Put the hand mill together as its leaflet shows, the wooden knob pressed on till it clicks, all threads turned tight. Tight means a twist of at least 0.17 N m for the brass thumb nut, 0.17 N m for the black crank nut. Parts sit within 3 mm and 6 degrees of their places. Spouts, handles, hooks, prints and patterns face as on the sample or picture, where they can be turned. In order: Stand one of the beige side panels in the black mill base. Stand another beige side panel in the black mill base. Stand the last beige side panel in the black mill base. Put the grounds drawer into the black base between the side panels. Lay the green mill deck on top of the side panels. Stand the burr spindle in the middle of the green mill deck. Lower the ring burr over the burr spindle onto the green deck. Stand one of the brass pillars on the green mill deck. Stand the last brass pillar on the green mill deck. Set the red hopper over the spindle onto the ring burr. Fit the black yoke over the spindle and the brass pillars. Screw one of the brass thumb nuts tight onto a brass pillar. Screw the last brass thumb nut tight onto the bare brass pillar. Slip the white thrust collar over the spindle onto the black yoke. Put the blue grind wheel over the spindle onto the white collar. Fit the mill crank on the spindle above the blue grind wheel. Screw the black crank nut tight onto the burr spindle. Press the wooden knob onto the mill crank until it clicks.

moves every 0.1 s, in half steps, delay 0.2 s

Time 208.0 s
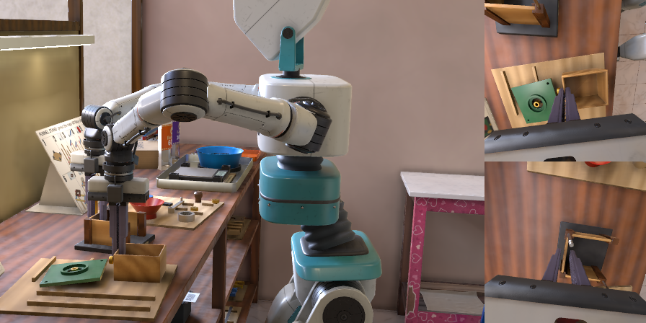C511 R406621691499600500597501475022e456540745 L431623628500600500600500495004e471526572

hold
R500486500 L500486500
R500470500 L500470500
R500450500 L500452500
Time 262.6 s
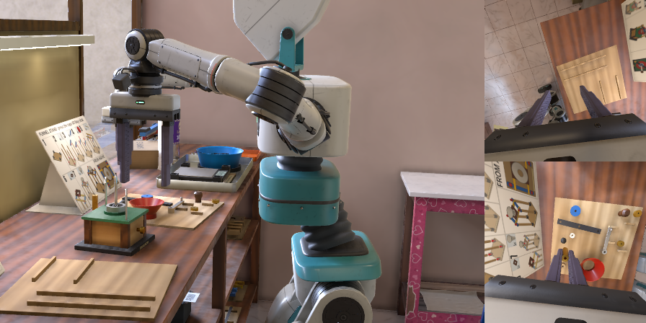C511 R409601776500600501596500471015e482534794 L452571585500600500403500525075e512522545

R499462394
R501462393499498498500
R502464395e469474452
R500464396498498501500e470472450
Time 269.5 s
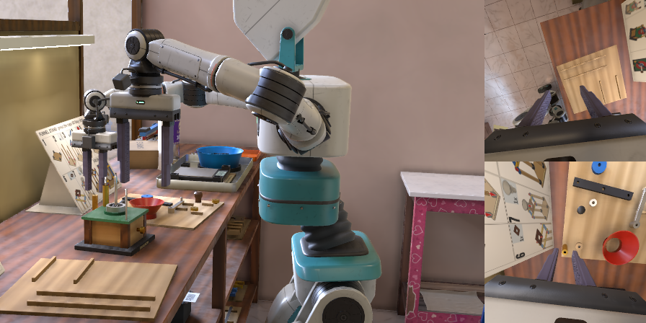C511 R391617755500600500595500470035e464542772 L452571585500600500403500525075e512522545

R500502500
R500512500
R500522500
R499532498
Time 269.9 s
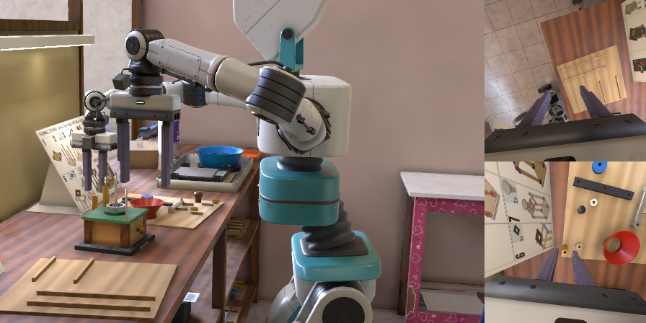C511 R391617755500600500595500470035e464543772 L452571585500600500403500525075e512522545

R499534498
R500530500
R500522500
R500512500
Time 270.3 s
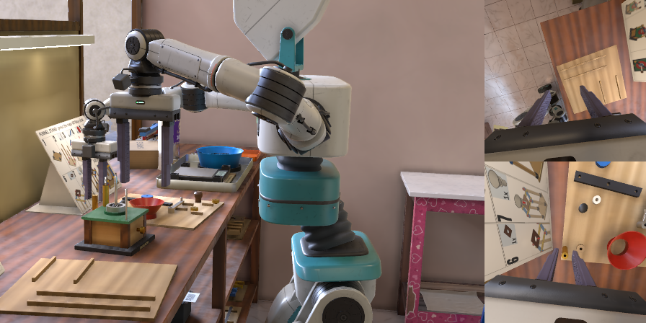C511 R391624755500600500595500470035e464546771 L452571585500600500403500525075e512522545

hold
hold
R499500498500500500472
hold
R500500500
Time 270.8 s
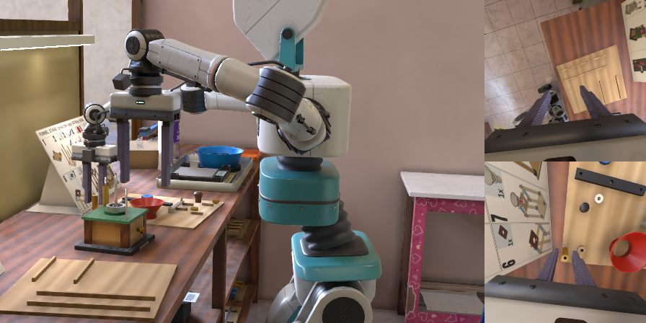C511 R391627755500600500595500470035e463547771 L452571585500600500403500525075e512522545

hold
hold
hold
hold
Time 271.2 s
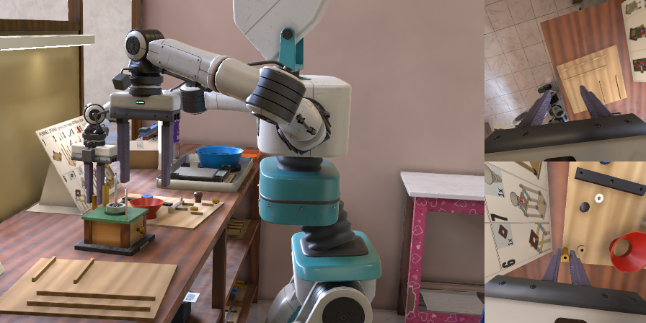C511 R391627755500600500595500470016e463547771 L452571585500600500403500525075e512522545

hold
hold
hold
R500482500e499484503
R500462500
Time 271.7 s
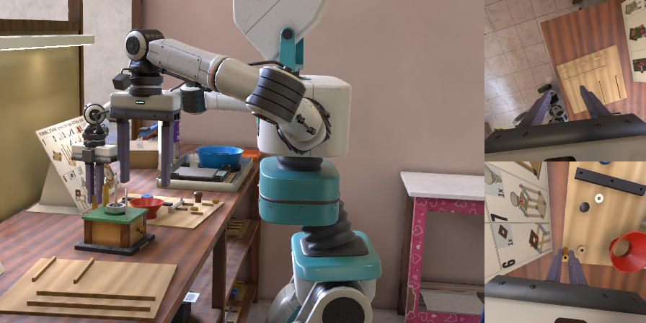C511 R391627755500600500595500470015e463547771 L452571585500600500403500525075e512522545

R500436500
R503416497
R508404484
R516406465
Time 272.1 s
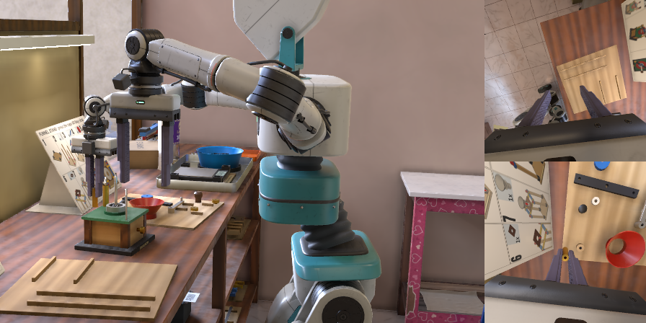C511 R391619755500600500595500470015e464543771 L452571585500600500403500525075e512522545

R525422442
R535442423499498498500
R539454412
R540460409500498500500
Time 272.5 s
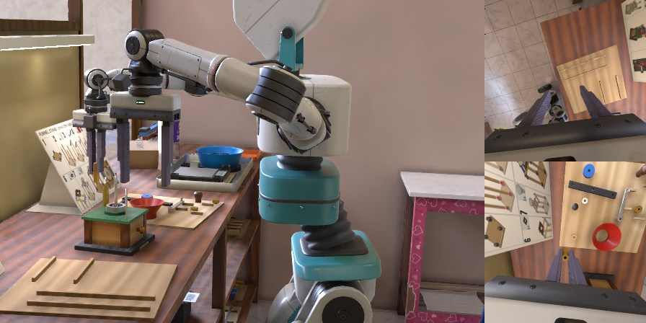C511 R394600747499600500595501470015e465533772 L452571585500600500403500525075e512522545

R542462409e498470479
R541462407499498498500e497468471
R539462408
R539462408
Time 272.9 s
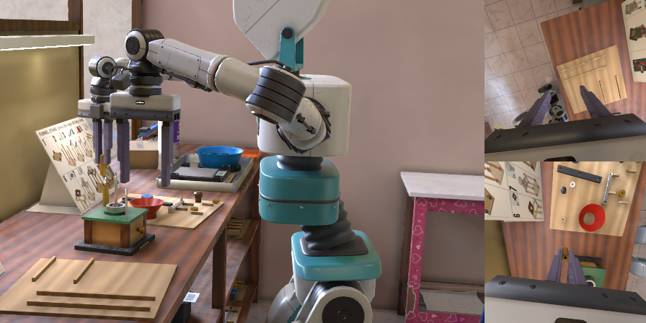C511 R403590728499600501596501471015e465527770 L452571585500600500403500525075e512522545

R542462409500498500500
R542460409
R541462407497498499500
R539462408497498499500
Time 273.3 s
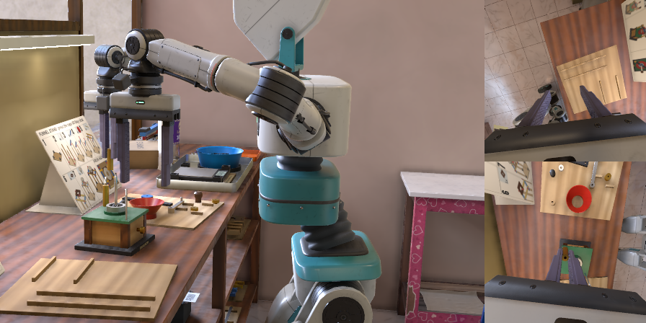C511 R411583710500600501596500472015e464521761 L452571585500600500403500525075e512522545

R540462409500498500500
R540466409500498500500
R535486418
R529510434500498500500
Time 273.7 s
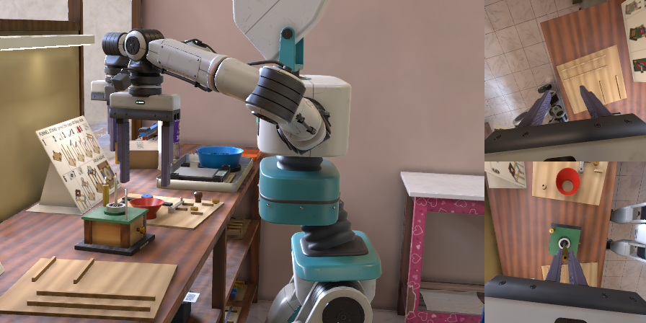C511 R421574687500600501596500473015e463516749 L452571585500600500403500525075e512522545

R520540455e496508476
R511560474
R504556490
R501538497
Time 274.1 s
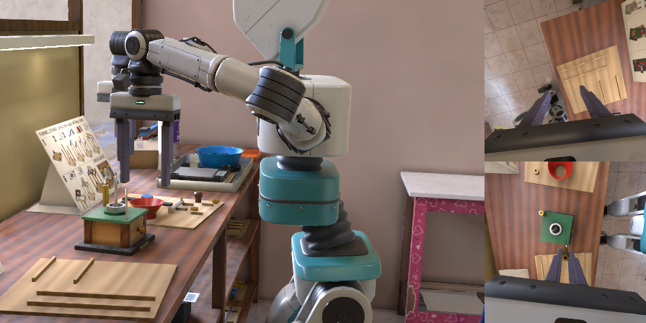C511 R427574673500600501597500475015e462515739 L452571585500600500403500525075e512522545

R501518502
R501506502
hold
hold
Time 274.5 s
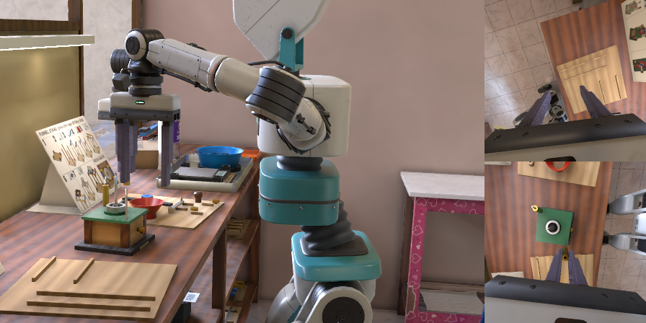C511 R428584671500600501597500475015e460519739 L452571585500600500403500525075e512522545

hold
R498502501
R497506499
R499508498
R500508500
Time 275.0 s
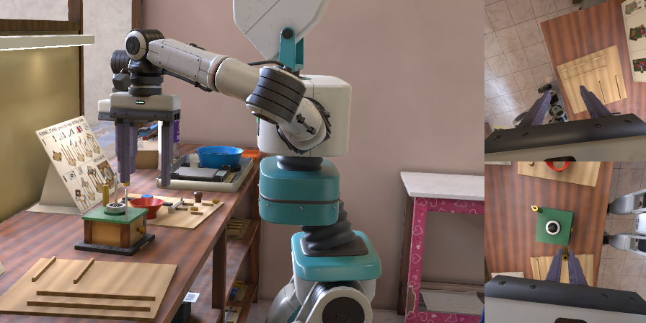C511 R428585671500600501597500475015e460519739 L452571585500600500403500525075e512522545

R500510500
R500510500
R500508500
R500508500
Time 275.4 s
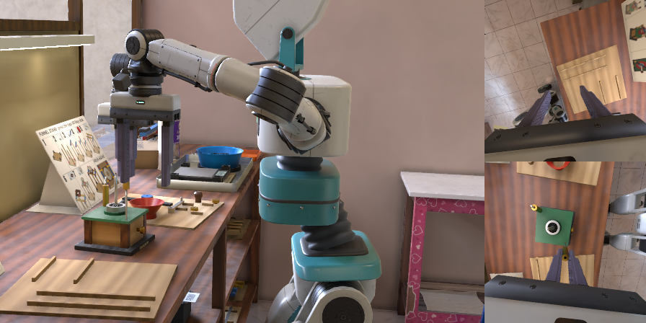C511 R428587671500600501597500475015e460520739 L452571585500600500403500525075e512522545

R500508500
R500506500
hold
hold
